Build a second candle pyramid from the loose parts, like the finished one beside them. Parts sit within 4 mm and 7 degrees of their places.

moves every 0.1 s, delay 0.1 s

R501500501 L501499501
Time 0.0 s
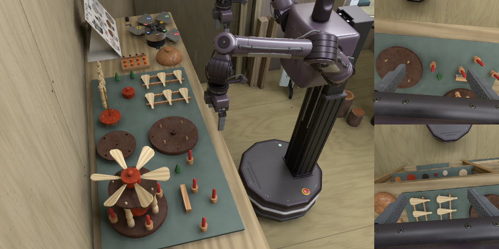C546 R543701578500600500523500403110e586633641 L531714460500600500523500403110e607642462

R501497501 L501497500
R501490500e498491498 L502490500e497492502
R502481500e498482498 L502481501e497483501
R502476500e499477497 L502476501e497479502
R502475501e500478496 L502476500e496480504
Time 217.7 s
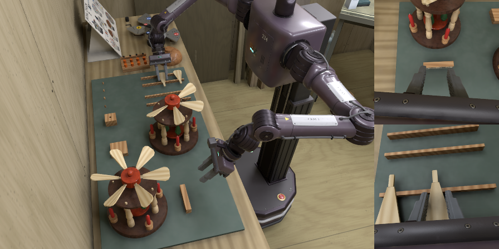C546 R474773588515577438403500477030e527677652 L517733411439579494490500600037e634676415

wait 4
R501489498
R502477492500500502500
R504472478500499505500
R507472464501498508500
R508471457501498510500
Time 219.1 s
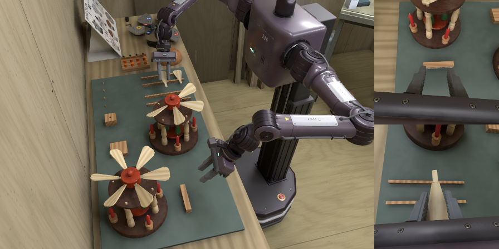C546 R478749559500579439406479473030e529674654 L517733411439579494490500600037e634676415

R508470455501498510500
R507470456501498510500
R507471456500498511500
R507471456500498511500
R507472458500498510500
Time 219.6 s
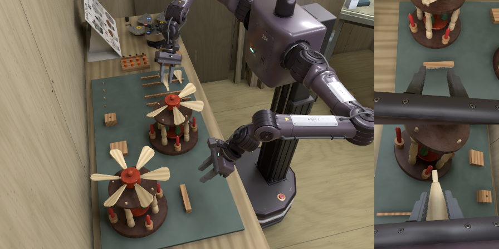C546 R481734534486579440413462469030e519667645 L517733411439579494490500600037e634676415

R507474462500499509500
R506479470500499507500e485483471
R504484478500499505500
R502491490
R501497499500500501500
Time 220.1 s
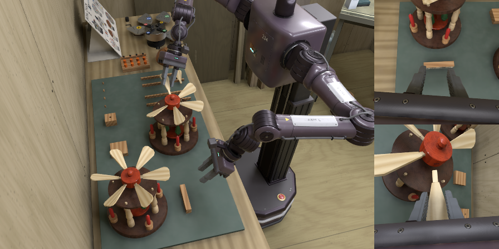C546 R484721515476577440421449467030e510659630 L517733410439579494490500600037e634676415

hold
R501500502
hold
hold
R500500499
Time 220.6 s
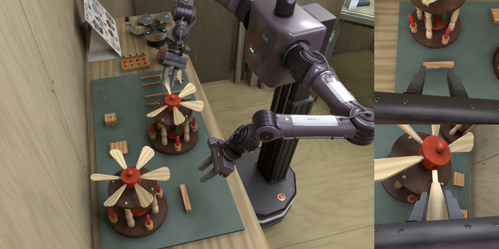C546 R484721514476577440421449467030e510658629 L517733411439579494490500600037e634676415

R500500497500499500500
R501500497
R502500497
R502500497
R502500497
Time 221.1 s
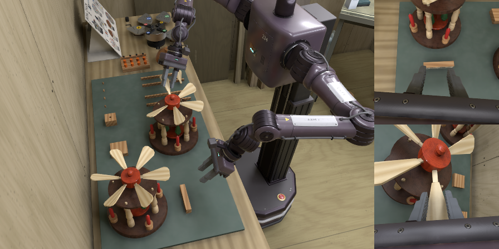C546 R484721512476577440421449466030e509658628 L517733411439579494490500600037e634676415

hold
hold
hold
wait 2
R501499503
hold
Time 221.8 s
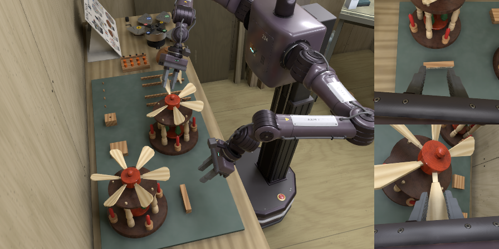C546 R485721511476577440421449466030e508658626 L517733411439579494490500600037e634676415

hold
hold
R502500497
R504501493
R504502493499501500500
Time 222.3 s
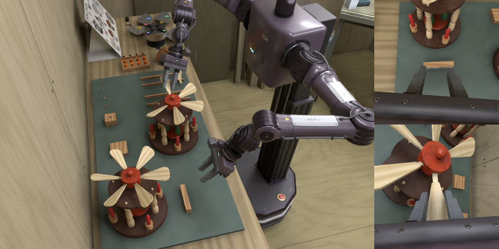C546 R485721510476577440421449466030e508658626 L517733411439579494490500600037e634676415

R504502495499503499500
R505501499498507499500
R506501503497510498500
R507501505497514498500
R508501504498517498500
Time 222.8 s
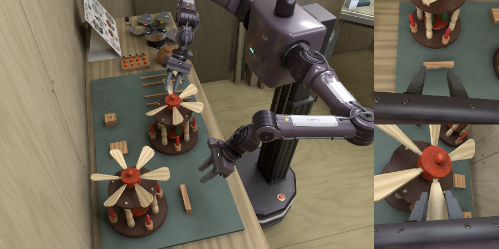C546 R487723509471575441416450478030e507658624 L517733411439579494490500600037e634676415

R509500502499518499500
R510500501500518500500e494485472
R511500500501518500500
R511499500501518500500
R510499500500518500500
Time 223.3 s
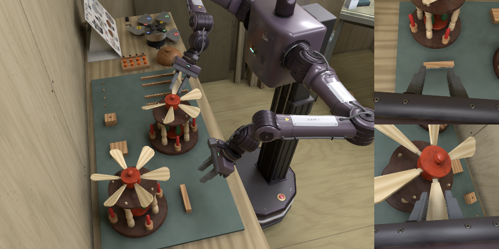C546 R492723509453575453413451507030e504653612 L517733410439579494490500600037e634676415

R510499499499518500500e502480456
R510499498500518500500e508474452
R510499497500518500500e513474450
R509500497500519500500e517476452
R509500497500519500500e520479454
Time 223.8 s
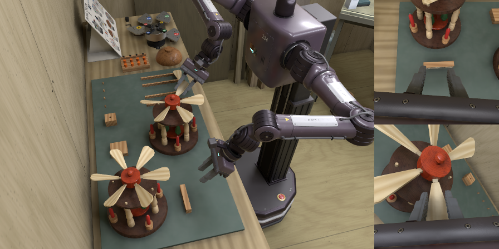C546 R497723507440575472421450536030e507641587 L517733410439579494490500600037e634676415

R509499497499517500500e521483460
R508499497499516500500e521486466
R505499498500513500500e518490473
R504499499500509500500e513494482
Re506498491
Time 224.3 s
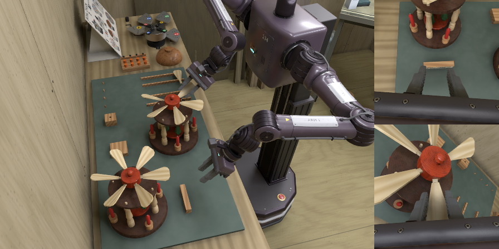C546 R501723505434575490435450557030e518632567 L517733410439579494490500600037e634676415

R501500501
hold
hold
hold
hold
R501499501500500500513
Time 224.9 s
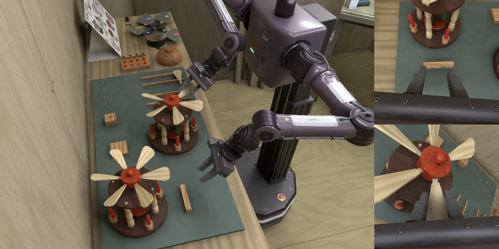C546 R501723504434575491436451558030e520631565 L517733411439579494491500600037e634676415

hold
hold
hold
hold
hold
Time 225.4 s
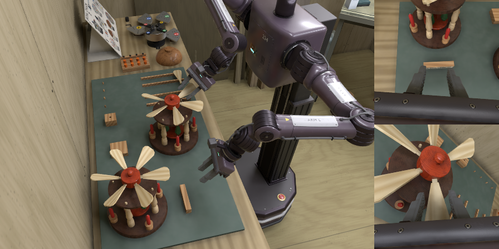C546 R501723504434575491436451558043e520631565 L517733411439579494490500600037e634676415

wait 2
R504490497e509491499
R507478493500499499505e519479501
R507464494499496498500e521471517
R505456498497492496500e508478536
R502463511496488494500e491490554
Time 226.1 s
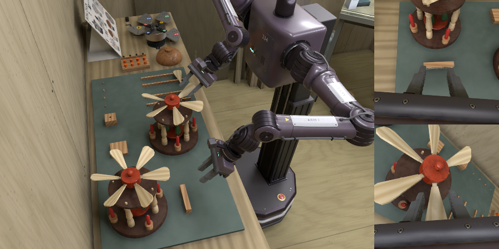C546 R503714502436576489433452557048e526623568 L517733410439579494490500600037e634676415

R497478525495486493500e483501567
R494500537495486493500e480513572
R495517542496486493500e481525572
R497526543496487493500e485534571
R497530542496489494500e492541570
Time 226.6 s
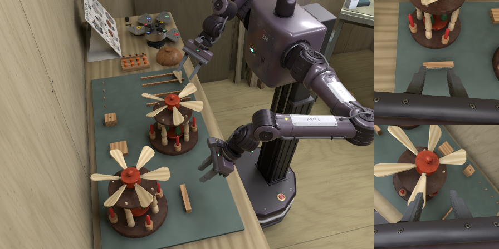C546 R502707515451581468416465541048e519626604 L517733411439579494491500600037e634676415

R497531542497489495500e501547569
R497532543497489495500e512553569
R496531543497490495500
R496530543497490495500
R497531543496489495500
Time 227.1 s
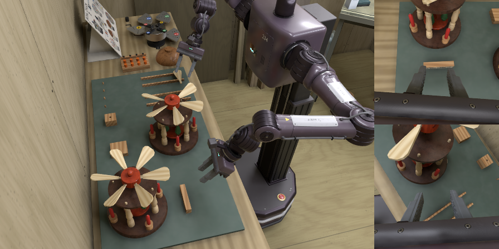C546 R499724538468583454406476524048e522652643 L517733411439579494491500600037e634676415

R497531543496489495500
R497531542497489495500
R497531542497489495500e538530518
R496531543497489495500e530517512
R496531544497489495500e522508507
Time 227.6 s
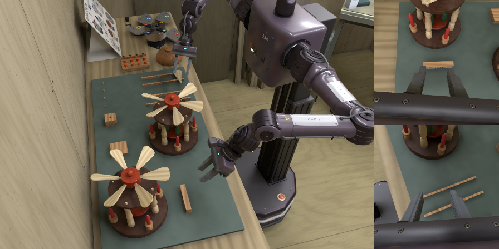C546 R497742561487581444401487505048e546680663 L517732411439579494490500600037e634676415

R497531543497489495500
R496529542497490495500
R497528540498490495500
R498526537498491496500
R498521530498492497500
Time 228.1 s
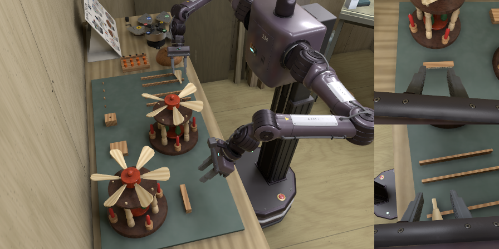C546 R495758584506578438401497486048e552682665 L517732411439579494490500600037e634676415

R499515522499494498500
R500508511
hold
R501499500500500500500
hold
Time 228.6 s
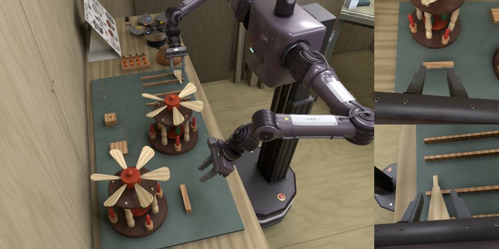C546 R494766594514577437403500478048e549680664 L517733411439579494490500600037e634676415

hold
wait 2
R501499499
hold
R501500499
hold
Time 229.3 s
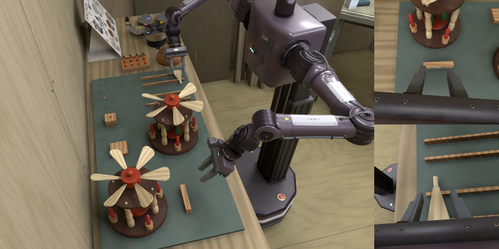C546 R494765593515576437403500478048e548680664 L517733411439579494490500600037e634676415

hold
hold
R502507501
R502515501500499500500
R501516500
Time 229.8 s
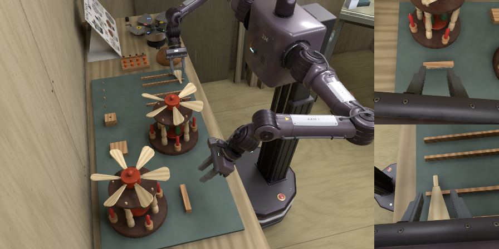C546 R494768593515576437403500477048e548680663 L517733411439579494490500600037e634676415

R501513500
R502507501
hold
R501499500
R501499500500500500460
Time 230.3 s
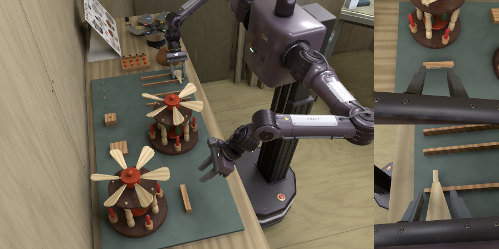C546 R495773593515576437403500477048e545679662 L517733411439579494490500600037e634676415

R500499500500500500460
R500499500500500500460
hold
hold
R502500500500500501466
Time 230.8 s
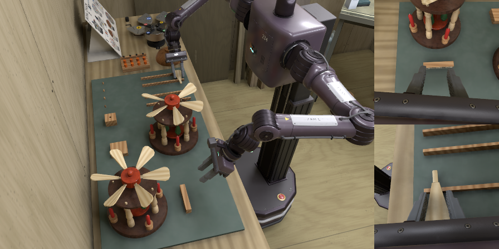C546 R494773593515576437403501477031e545679662 L517733411439579494490500600037e634676415

hold
hold
hold
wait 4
R500489498
R500479494500500501500
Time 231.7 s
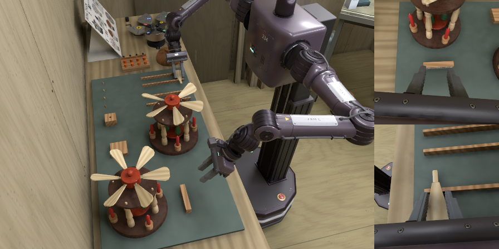C546 R495773593515577437403500477030e545680662 L517733411439579494490500600037e634676415

R498475481500499504500
R497475467501499507500
R496474459501499508500
R495473457500498508500
R495474457500498508500
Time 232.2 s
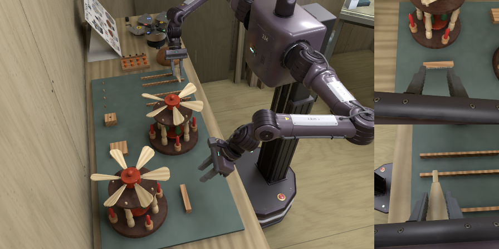C546 R493760580509578438403492476030e546679663 L517732411439579494490500600037e634676415

R495474457500499509500
R496473457500499509500
R496473458501498509500
R495474458501498509500
R495474457500499509500
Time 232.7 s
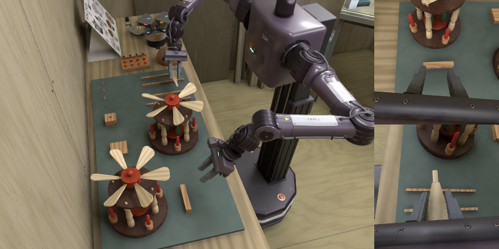C546 R490746557498580440407477472030e535676658 L517733411439579494490500600037e634676415

R496473457500499509500
R495473458500499509500
R495473458500498509500
R496474459501498508500
R496475461501499508500
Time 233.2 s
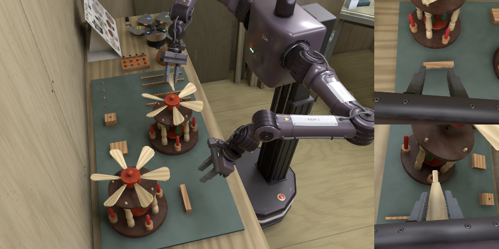C546 R487732533486579440413462469030e520668645 L517733411439579494490500600037e634676415

R496477464500499508500
R497482472500499506500
R498486481500499504500
R500492491
R500497498499500501500
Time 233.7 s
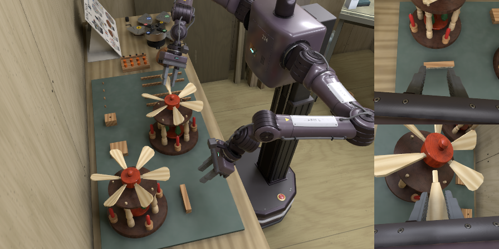C546 R485721515478578441419452467030e509661630 L517733410439579494490500600037e634676415

hold
hold
hold
hold
R501500502
R501499503
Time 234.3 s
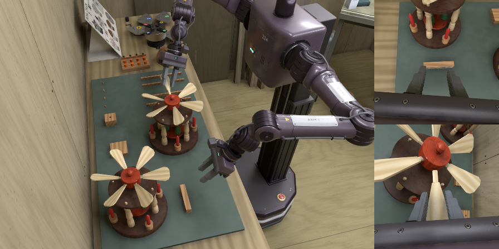C546 R484721514478577440419451467030e509661629 L517733411439579494490500600037e634676415

R501499503
hold
hold
R500500499501500501500
R500501497
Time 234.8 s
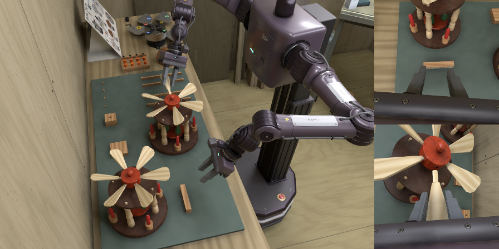C546 R484721514478577441419451467030e509661630 L517733411439579494490500600037e634676415

R501501496
R502500496
R502500497
R502500498
hold
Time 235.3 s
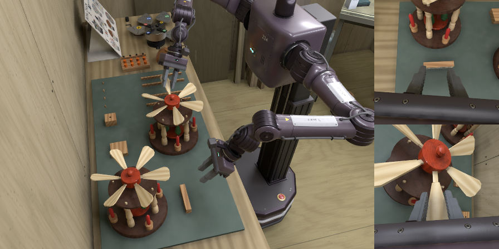C546 R485721512477578441419451467030e508661627 L517733411439579494490500600037e634676415

hold
R501499501
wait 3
R502500497
R503501493
R503502493
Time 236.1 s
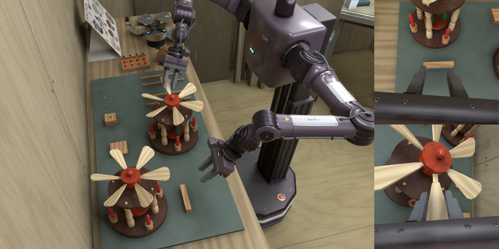C546 R485722510477578441419451467030e507660626 L517733411439579494490500600037e634676415

R502502495498500500500
R502501498497501500500
R502501502496502499500
R502501502495502499500
R501500502495502499500
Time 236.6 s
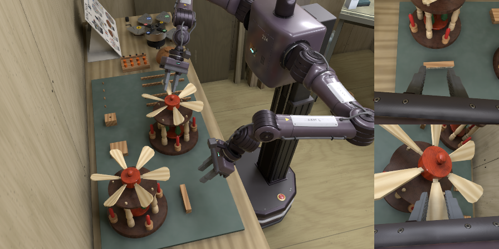C546 R486723508477575438418450471030e506662625 L517733411439579494490500600037e634676415

R501500502496502499500
R502500502497501499500
hold
hold
R500499503e500497499
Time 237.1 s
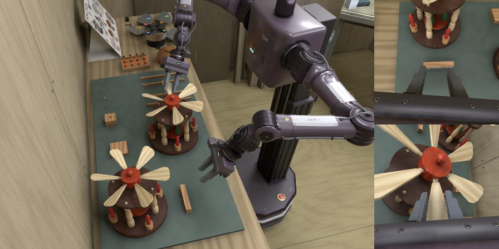C546 R486723508476572435417450475030e508664628 L517733411439579494490500600037e634676415

R500500505
R501501505
hold
hold
R500500501
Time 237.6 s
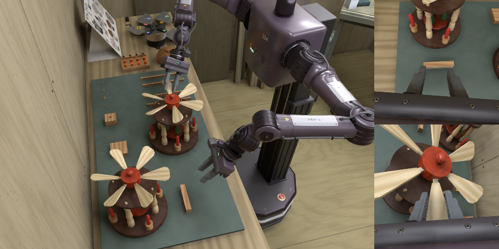C546 R486723509476572434417450475030e508664629 L517733411439579494490500600037e634676415

hold
hold
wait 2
R501499502500500500513
hold
hold
